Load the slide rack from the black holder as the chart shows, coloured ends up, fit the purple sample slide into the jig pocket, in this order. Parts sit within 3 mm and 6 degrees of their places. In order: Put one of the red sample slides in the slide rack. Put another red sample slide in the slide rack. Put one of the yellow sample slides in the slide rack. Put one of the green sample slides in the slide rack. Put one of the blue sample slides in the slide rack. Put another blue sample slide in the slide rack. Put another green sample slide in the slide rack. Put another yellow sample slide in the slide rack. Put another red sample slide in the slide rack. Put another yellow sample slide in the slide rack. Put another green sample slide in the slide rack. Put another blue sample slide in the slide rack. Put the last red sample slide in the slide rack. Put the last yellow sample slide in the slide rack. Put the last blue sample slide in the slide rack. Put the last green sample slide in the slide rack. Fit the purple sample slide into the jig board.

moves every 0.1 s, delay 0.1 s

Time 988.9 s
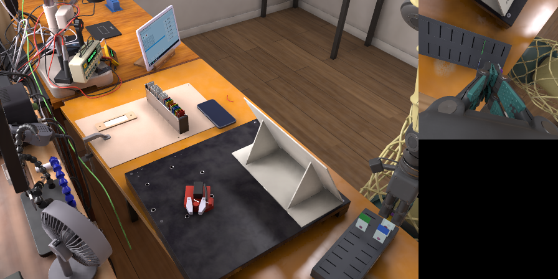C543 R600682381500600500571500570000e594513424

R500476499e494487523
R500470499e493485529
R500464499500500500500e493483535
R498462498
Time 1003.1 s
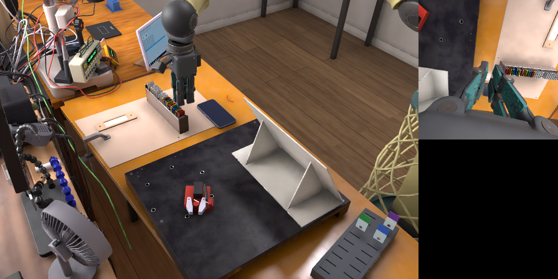C543 R480662465499600501460499592012e543559557

R518497457499510499500e492485468
R519497457498510499500
R522496454499510500500e493484464
R525495452499511500500
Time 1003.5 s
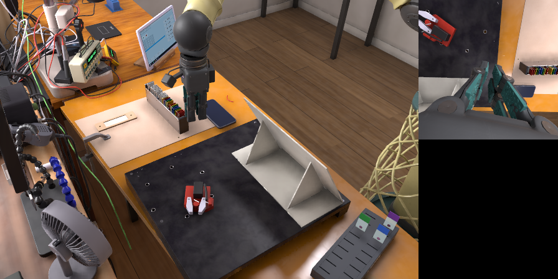C543 R488660446500600500473500596012e539551542

R525497452499511500500
R523498453499511500500e496486458
R522498454499511500500
R523499455499512499500e499488458
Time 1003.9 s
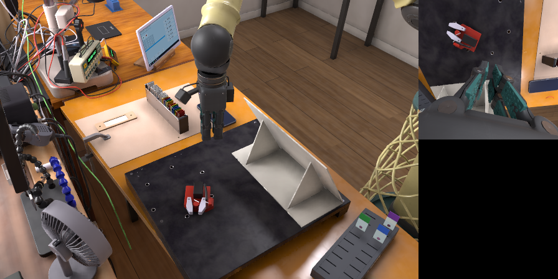C543 R499659425499600500490499599012e537543523

R524498453499512500500e500490457
R524500453500511500500
R524501455500511500500e503491455
R524502455499512500500
